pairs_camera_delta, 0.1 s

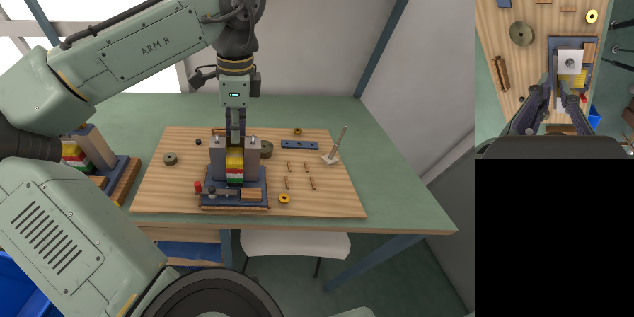R -5 -59 458, 0 68 73, -3 73 -68, 16. Base. Head -17 47. Camera 453, 0 -68 -73

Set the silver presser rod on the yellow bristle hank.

position x=+8 y=-17 z=-17 rotation rx=+0.0 ry=+0.0 rz=+0.1 | base forward=+0 left=+0 turn_left=+0.0
